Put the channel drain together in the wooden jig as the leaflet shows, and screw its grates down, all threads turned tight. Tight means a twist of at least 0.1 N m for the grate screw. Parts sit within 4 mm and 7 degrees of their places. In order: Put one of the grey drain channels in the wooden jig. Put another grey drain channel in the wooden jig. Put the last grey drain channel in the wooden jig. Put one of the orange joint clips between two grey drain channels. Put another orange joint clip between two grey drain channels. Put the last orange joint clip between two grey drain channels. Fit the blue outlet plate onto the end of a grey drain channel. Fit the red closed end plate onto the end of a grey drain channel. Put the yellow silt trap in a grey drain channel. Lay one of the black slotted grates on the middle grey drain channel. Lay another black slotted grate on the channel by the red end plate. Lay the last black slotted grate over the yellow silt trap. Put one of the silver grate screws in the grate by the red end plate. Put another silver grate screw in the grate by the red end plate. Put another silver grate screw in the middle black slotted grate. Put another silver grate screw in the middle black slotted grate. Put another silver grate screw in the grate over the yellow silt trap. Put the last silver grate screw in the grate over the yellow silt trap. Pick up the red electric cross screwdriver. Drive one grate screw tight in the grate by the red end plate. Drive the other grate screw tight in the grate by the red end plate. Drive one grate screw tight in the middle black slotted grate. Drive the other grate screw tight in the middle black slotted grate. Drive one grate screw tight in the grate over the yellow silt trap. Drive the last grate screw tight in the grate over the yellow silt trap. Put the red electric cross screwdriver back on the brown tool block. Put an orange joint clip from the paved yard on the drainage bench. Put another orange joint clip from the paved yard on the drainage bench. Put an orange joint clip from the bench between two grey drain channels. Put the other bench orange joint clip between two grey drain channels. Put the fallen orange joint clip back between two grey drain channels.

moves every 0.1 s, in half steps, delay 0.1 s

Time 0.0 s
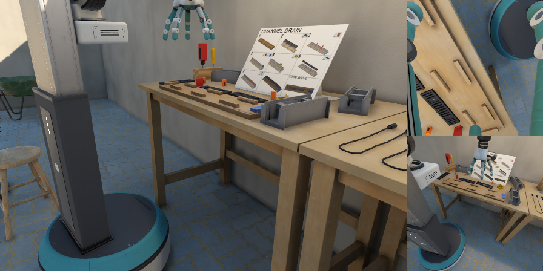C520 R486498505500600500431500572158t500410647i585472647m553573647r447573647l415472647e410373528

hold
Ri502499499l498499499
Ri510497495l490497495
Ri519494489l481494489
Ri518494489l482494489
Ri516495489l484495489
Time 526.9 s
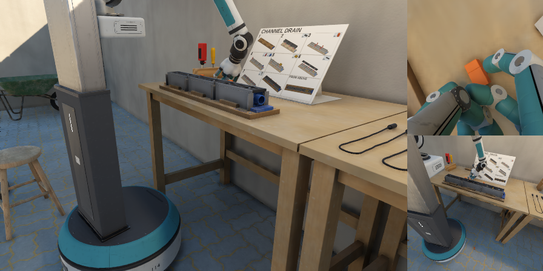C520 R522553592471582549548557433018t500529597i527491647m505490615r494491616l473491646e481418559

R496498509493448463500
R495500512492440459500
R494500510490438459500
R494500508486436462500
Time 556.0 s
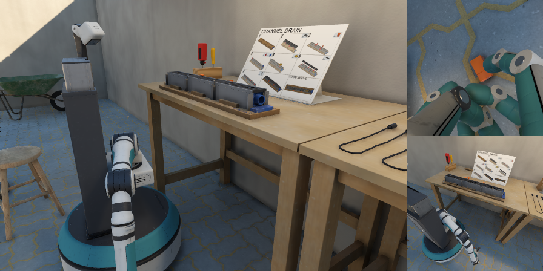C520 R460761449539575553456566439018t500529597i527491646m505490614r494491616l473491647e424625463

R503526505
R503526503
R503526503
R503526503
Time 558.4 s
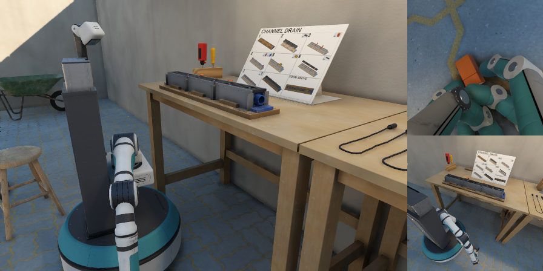C520 R461773451539575554456566439018t500529598i519494647m505490615r494491616l480494648e425637465

Ri495501500l505501500
Rt500499502i494501500l506501500
hold
Ri494501499l506501499
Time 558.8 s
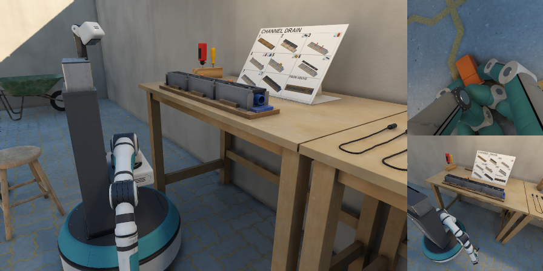C520 R461773450539575554456566439018t500529597i516495649m505490614r494491616l483495649e424637465

Rt500499503i493501499l508502498
Ri493501498
R500500502l508502497
R500490502
R500476502t500499501
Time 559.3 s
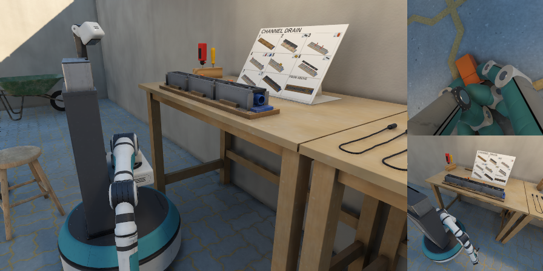C520 R461772450539575554456566439018t500529598i515495650m505490615r494491616l484495651e424636465

R502462500i493501497
R502452500499500502500
R502432500495500503500
R502412501491500506500
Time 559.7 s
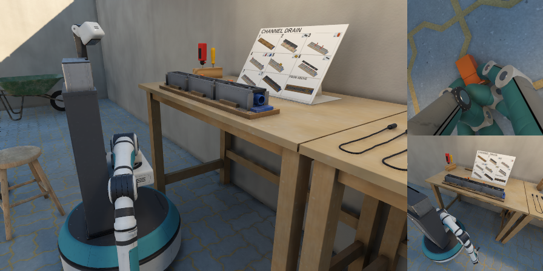C520 R462764450538576553455565438018t500529597i515496650m505490614r494491616l484495651e425623464

R503402503491500506500
R503398503491500506500
R503396503490500509500
R503396503490498509500
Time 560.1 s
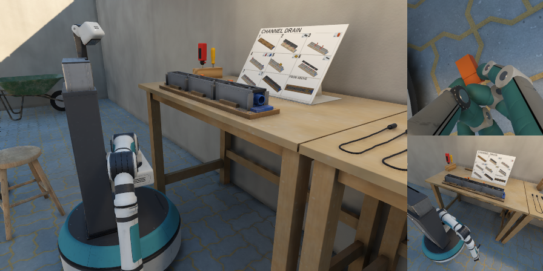C520 R462742451534582546452558434018t500529597i515496650m505490614r494491616l484495651e427597468

R503398503491498506500
R503398503491500506500
R503396503490500509500
R503396503490500509500
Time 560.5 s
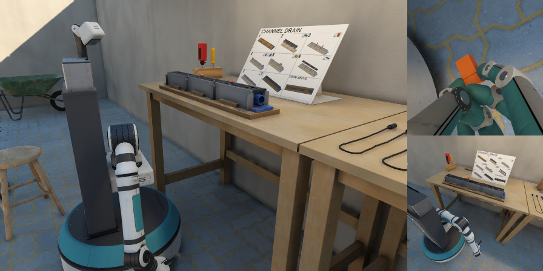C520 R462722451530586541449551430018t500529597i515496650m505490614r494491616l484495651e427580475

R503398503491500506500
R503400503491500506500
R503404503492498508500
R503410505492498508500
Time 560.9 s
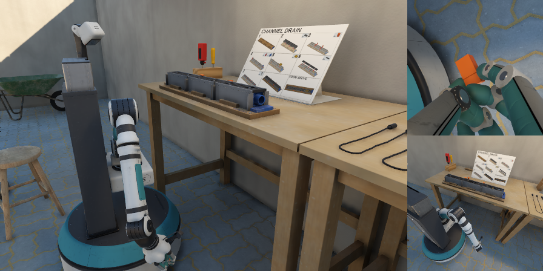C520 R463697452524591533446541426018t500529597i515496650m505490614r494491616l484495651e425558491

R503430503493500506500
R502454501497500503500
R500478502
R500492500500500500500
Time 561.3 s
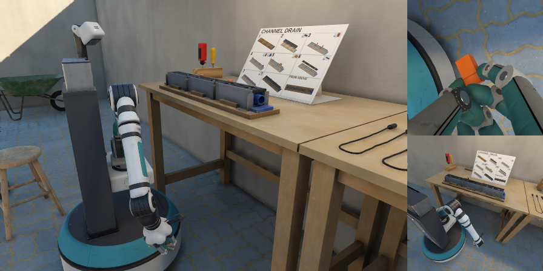C520 R463684452521594529445535424018t500529597i515496650m505490614r494491616l484495651e423551499

hold
hold
hold
R500496502
R500488502e500490500
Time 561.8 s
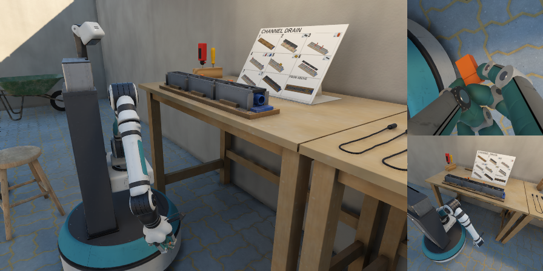C520 R463684452521593529445535424018t500529597i515496650m505490614r494491616l484495651e423551499

R500480500e500480500
R500474500e500474498
R499468502e500468500
R499460502e500462500
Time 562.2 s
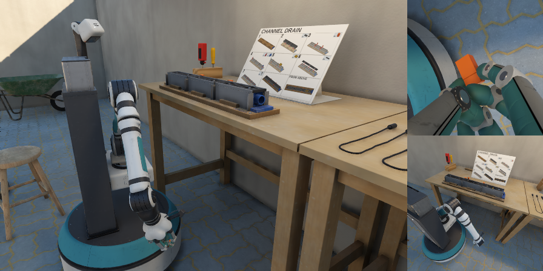C520 R463679452521593529445535424018t500529597i515496650m505490614r494491616l484495651e423545499

R500454500e500458502
R500448500e499456504
R500452502e499456504
R500456502e500458502
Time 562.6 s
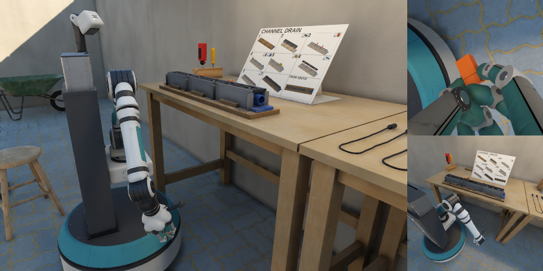C520 R463668452521594529445535424018t500529597i515496650m505490614r494491616l484495651e423536500

R500458500e500460500
R500458500e500460500
R500462502e501462498
R500462502e500460500
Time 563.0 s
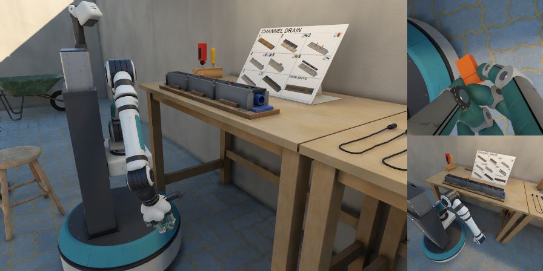C520 R463659452521594529445535424018t500529597i515496650m505490614r494491615l484495651e423527500

R498462500e500462500
R498460500e500462500
R500458502e500460500
R500458502e500460500
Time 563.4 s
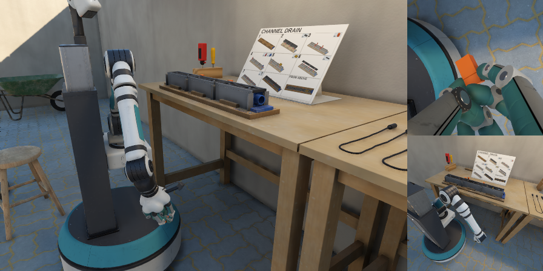C520 R463651452521593529445535424018t500529597i515496650m505490614r494491616l484495651e423518500

R500460500e500460500
R500458500e500460500
R500458502e500460500
R500460502e500460500
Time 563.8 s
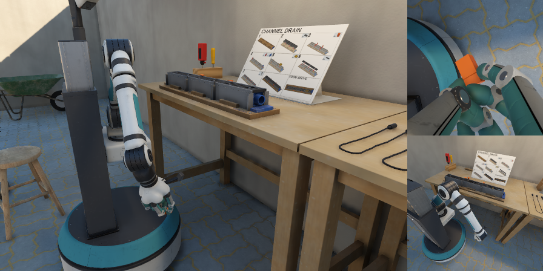C520 R463642452521593529445535424018t500529597i515496650m505490614r494491616l484495651e423509500

R500460502e500460500
R500458500e500460500
R498458500e500460500
R499460502e500460500
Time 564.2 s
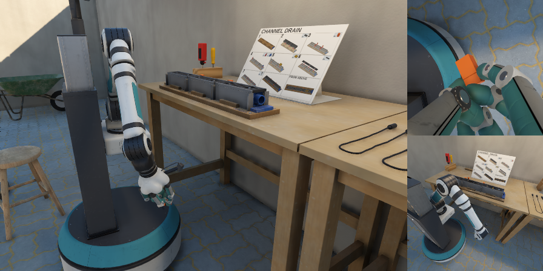C520 R463633452521594529445535424018t500529597i515496650m505490614r494491616l484495651e423500500

R500458502e500460500
R500460502e502460500
R500460500e500460500
R500458502e500460500
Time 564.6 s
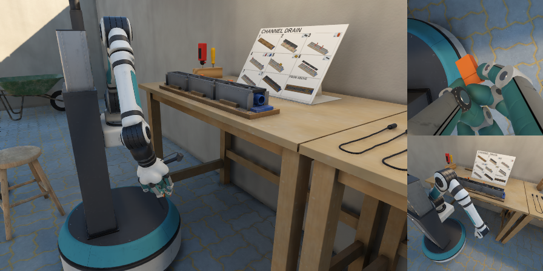C520 R463624452521594529445535424018t500529597i515496650m505490614r494491616l484495651e423491499

R500458502e500460500
R500458502e500460500
R498460500e500460500
R498460500e500460500
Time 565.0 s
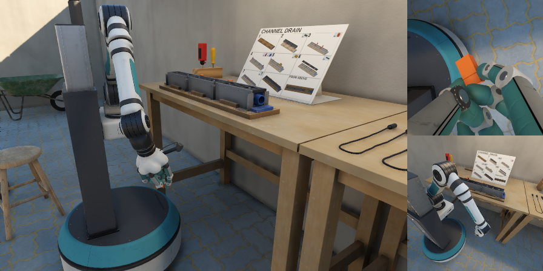C520 R463615452521593529445535424018t500529597i515496650m505490614r494491615l484495651e423482500

R500458502e500460500
R500458502e500460500
R500458502e500460500
R500460502e500460500
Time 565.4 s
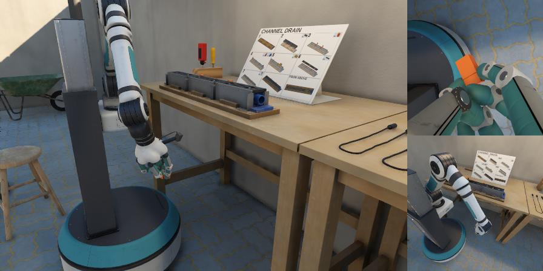C520 R463606452521593529445535424018t500529597i515496650m505490614r494491616l484495651e423474500

R500466502e501462498
R499474502e502468493
R498480500e501478496
R500488500e500488500
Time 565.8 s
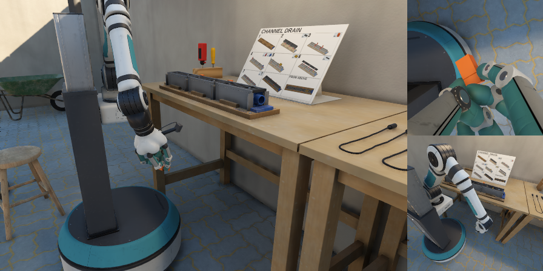C520 R463600452521593529445536424018t500529597i515496650m505490614r494491616l484495651e423467498

hold
R500496502
hold
hold
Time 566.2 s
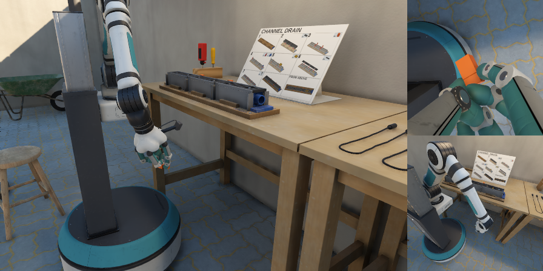C520 R463599452521593529445535424018t500529597i515496650m505490614r494491616l484495651e423466499

hold
R500494502
R500488502e500490500
R499482502e500482500
R499476502e500476498
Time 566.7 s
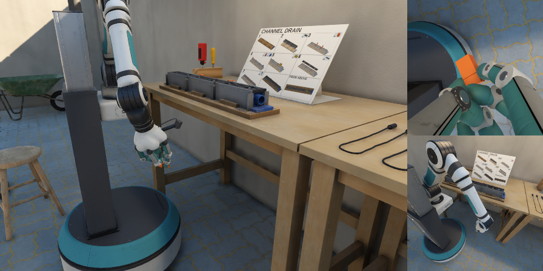C520 R463597452521594529445535424018t500529597i515496650m505490614r494491616l484495651e423464499

R500468502e500470500
R500460500e500462500
R500454500e500458502
R500450502e499456504
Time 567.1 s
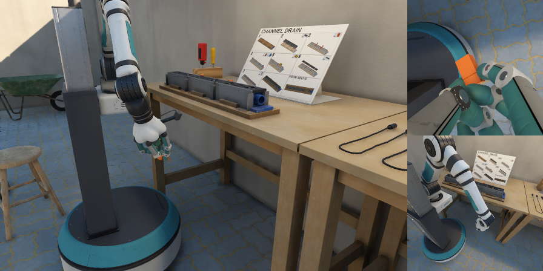C520 R463588452521594529445535424018t500529597i515496650m505490614r494491616l484495651e423456499

R499452502e499456504
R499454502e499458502
R500458502e500460500
R500460502e500460500
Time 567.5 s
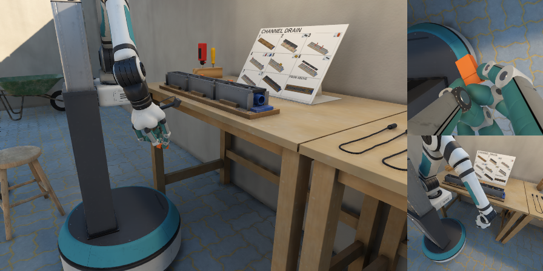C520 R463578452521594529445535424018t500529597i515496650m505490614r494491616l484495651e423447500

R500458502e500460500
R499460502e500460500
R499460502e500460500
R500460502e500460500
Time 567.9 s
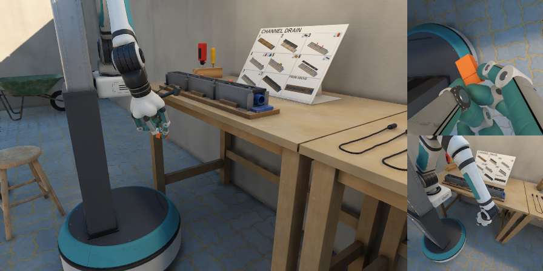C520 R463570452521594529445535424018t500529597i515496650m505490614r494491615l484495651e423438500

R500456502e500460500
R500458502e500460500
R500460502e500460500
R500462502e500462500
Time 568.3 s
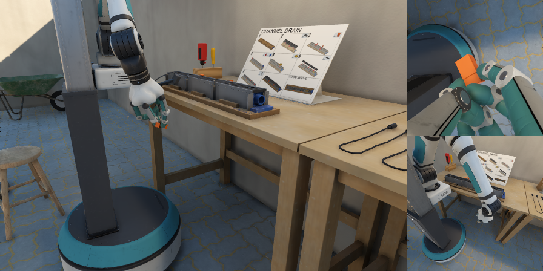C520 R463561452521594529445535424018t500529597i515496650m505490614r494491616l484495651e423429500

R499460502e500462500
R499460502e500462500
R500460500e500462500
R500462502e500462500
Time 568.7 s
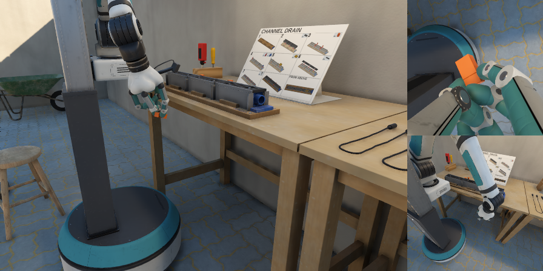C520 R463552452521594529445535424018t500529597i515496650m505490614r494491616l484495651e423421500

R499458502e500460502
R499458502e500460500
R500458502e500460500
R500460502e502460500
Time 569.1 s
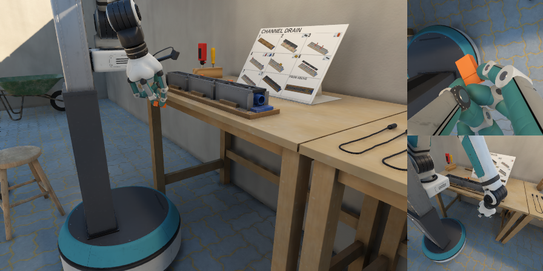C520 R463543452521593529445535424018t500529597i515496650m505490614r494491616l484495651e423412500

R500460502e500460500
R500460502e500460500
R500460502e500460500
R499458502e500460500
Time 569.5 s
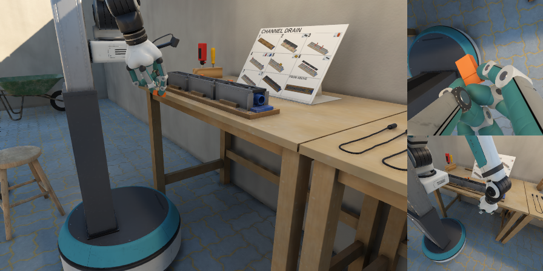C520 R463535452521594529445535424018t500529597i515496650m505490614r494491616l484495651e423403499

R499460502e500460500
R499458502e500460500
R500458502e500460500
R500458502e500460500
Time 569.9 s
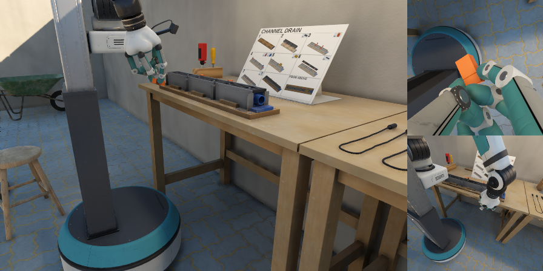C520 R463526452521593529445535424018t500529597i515496650m505490614r494491615l484495651e423394499

R500460502e500460500
R499462502e501462498
R499470502e503464495
R500478502e503474495
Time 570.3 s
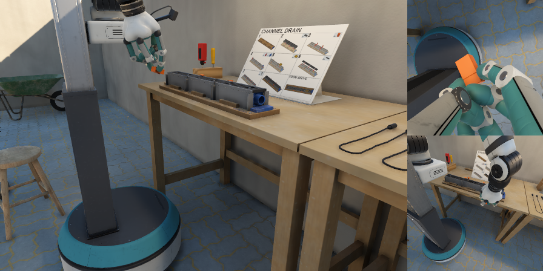C520 R463518452521594529445535424018t500529597i515496650m505490614r494491616l484495651e423386499

R500486502e501484498
hold
hold
hold
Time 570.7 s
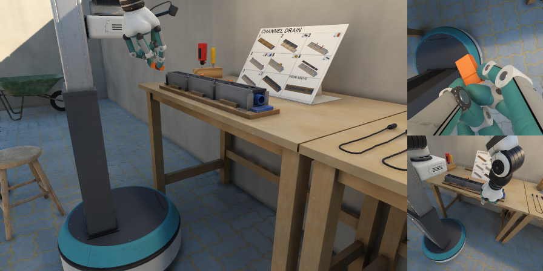C520 R463517452521593529445535424018t500529597i515496650m505490614r494491616l484495651e423384498

hold
hold
R512494522496498499500
R524492545491496498500
R539490573487492497500
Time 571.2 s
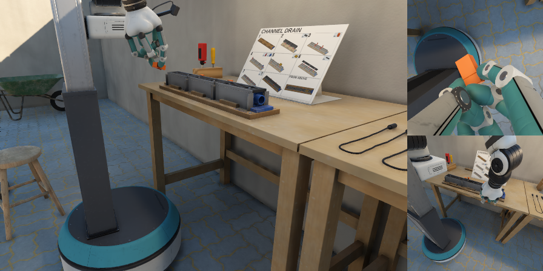C520 R466516456521594526447533422018t500529597i515496650m505490614r494491616l484496651e424381502

R550490592483488496500
R558488605481488497500
R563488610479488497500
R563488610478486495500
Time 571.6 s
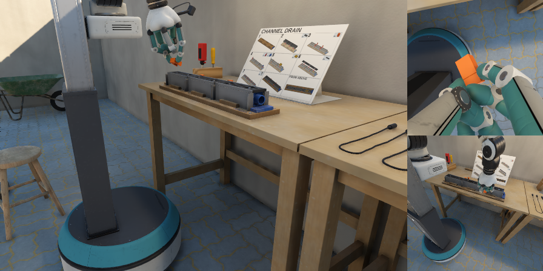C520 R479514477521597514455522414018t500529597i515496650m505490614r494491616l484496651e427374519

R562488612478486495500
R562486612479488497500
R561488610481488499500
R557490603481486499500
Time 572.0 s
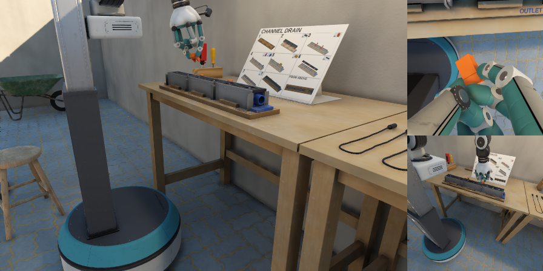C520 R491512499521598501463509408018t500529597i515496650m505490614r494491615l484496651e427370531

R551490596483488498500
R546490591483490498500
R537494588483490498500
R532498587484488500500
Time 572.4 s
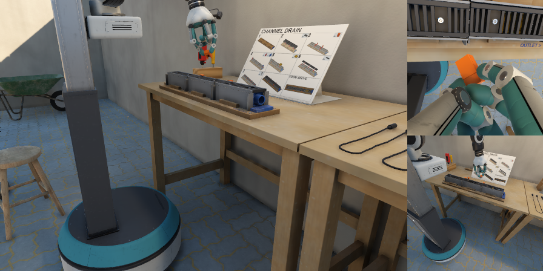C520 R504510522523597487473494404018t500529597i515496650m505490614r494491616l484496651e429369543

R528502592482488501500
R523502599480488501500
R515506608476486502500
R507510616474484503500
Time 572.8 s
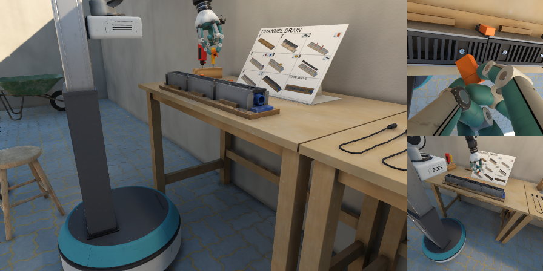C520 R509511544523594473483477404018t500529597i515496650m505490614r494491615l484496651e434371553

R497514618474484505500
R489516616474484505500
R482518614473486507500
R477520613473486507500
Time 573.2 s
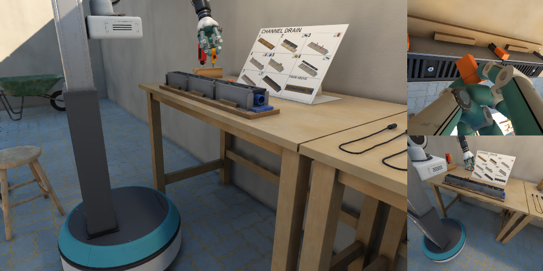C520 R508515570523587457496456410018t500529597i515496650m505490614r494491616l484496651e442376570

R477522613473484507500
R477520613473486509500
R475520614474486511500
R477522611474486511500
